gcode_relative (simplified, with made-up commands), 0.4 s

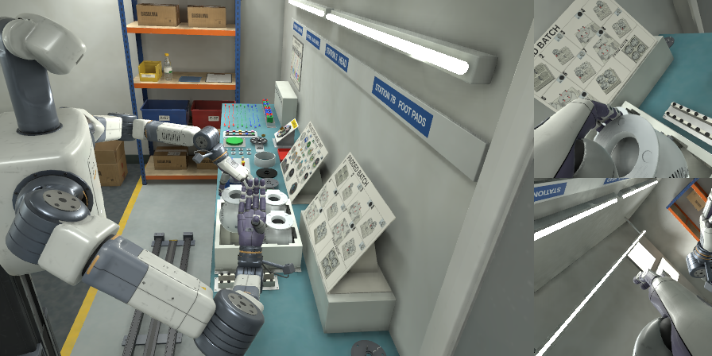R 500 -51 446, -5 -7 100, 40 91 8, 96, tips 15 -37 106, 21 130 107, 4 131 108, -12 130 104, -30 123 86. L 532 245 266, 3 -3 -100, -76 64 -4, 96, tips 10 12 122, 22 -107 124, 4 -104 125, -12 -101 122, -28 -113 96. Base. Camera 204 -817 929, 34 82 -47, 93 -36 4

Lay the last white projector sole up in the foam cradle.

T2 G91 G1 X0.8 Y-2.3 Z-24.8 A-0.8 B0.6 C-0.2 S88.1
